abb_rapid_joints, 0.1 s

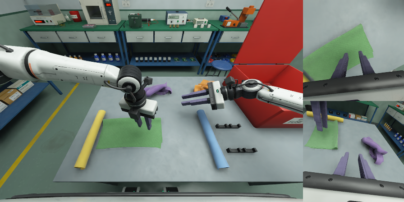R joints 76 66 -93 96 -36 42 -87, 509 -174 905, 24 83 -51, 97 -21 12, 33. L joints 101 24 -105 112 -85 70 66, 378 31 877, 1 -10 -99, -34 -93 9, 36. Torso joints 332. Base. Head 0 48. Camera 149 0 1299, 67 0 -74, 0 -100 0
T_ROB_R: MoveAbsJ [75.9,66.2,-93.4,95.6,-36.1,42.1,-87.0], vmax, fine, tool0;
T_ROB_R: g_MoveTo 33.0;
T_ROB_L: MoveAbsJ [100.6,23.5,-105.5,112.0,-85.2,70.1,66.5], vmax, fine, tool0;
T_ROB_L: g_MoveTo 36.0;
Set_torso [332.2];
Set_base [0.0,0.0,0.0];
Set_head [-0.1,48.1];

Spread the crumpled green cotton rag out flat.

T_ROB_R: MoveAbsJ [78.0,61.7,-94.2,88.4,-35.5,44.5,-85.1], vmax, fine, tool0;
T_ROB_R: g_MoveTo 36.0;
T_ROB_L: MoveAbsJ [100.0,17.7,-105.4,107.1,-84.5,71.1,74.1], vmax, fine, tool0;
T_ROB_L: g_MoveTo 37.0;
Set_base [-0.1,0.0,0.0];
